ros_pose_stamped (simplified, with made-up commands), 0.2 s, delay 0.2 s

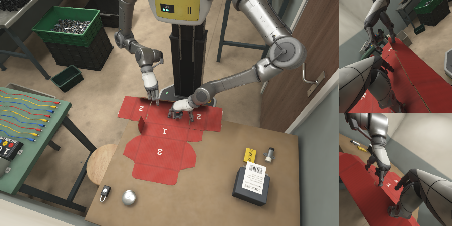R 454 -30 921, 33 18 -93, 82 44 37, 33, tips 13 18 133, 16 86 135, 7 47 80, -11 43 72. L 493 105 864, 15 -1 -99, -10 100 -2, 74, tips 9 11 132, 16 -110 135, 7 -47 80, -11 -43 72. Base. Camera 1036 279 1808, -49 -21 -84, -28 96 -7
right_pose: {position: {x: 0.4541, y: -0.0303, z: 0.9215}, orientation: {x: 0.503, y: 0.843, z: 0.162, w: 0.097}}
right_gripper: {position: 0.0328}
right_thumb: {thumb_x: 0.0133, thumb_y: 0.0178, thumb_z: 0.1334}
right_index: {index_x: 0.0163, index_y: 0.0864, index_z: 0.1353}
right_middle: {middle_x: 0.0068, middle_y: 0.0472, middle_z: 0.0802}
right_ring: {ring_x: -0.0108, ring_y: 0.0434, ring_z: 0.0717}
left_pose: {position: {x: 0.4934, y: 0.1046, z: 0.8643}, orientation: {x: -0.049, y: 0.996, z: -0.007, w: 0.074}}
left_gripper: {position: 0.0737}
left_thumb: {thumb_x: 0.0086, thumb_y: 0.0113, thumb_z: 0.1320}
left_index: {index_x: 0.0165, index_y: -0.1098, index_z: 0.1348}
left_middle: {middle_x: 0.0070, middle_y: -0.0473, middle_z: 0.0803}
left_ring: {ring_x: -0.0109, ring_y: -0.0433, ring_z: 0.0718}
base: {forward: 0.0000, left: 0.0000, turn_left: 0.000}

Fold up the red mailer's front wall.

right_pose: {position: {x: 0.4215, y: -0.0470, z: 0.9363}, orientation: {x: 0.502, y: 0.844, z: 0.163, w: 0.098}}
right_gripper: {position: 0.0324}
right_thumb: {thumb_x: 0.0133, thumb_y: 0.0179, thumb_z: 0.1345}
right_index: {index_x: 0.0164, index_y: 0.0866, index_z: 0.1353}
right_middle: {middle_x: 0.0068, middle_y: 0.0472, middle_z: 0.0801}
right_ring: {ring_x: -0.0100, ring_y: 0.0434, ring_z: 0.0712}
left_pose: {position: {x: 0.4913, y: 0.1061, z: 0.8540}, orientation: {x: -0.046, y: 0.996, z: -0.003, w: 0.071}}
left_gripper: {position: 0.0588}
left_thumb: {thumb_x: 0.0095, thumb_y: 0.0063, thumb_z: 0.1329}
left_index: {index_x: 0.0210, index_y: -0.0980, index_z: 0.1376}
left_middle: {middle_x: 0.0071, middle_y: -0.0473, middle_z: 0.0803}
left_ring: {ring_x: -0.0109, ring_y: -0.0433, ring_z: 0.0717}
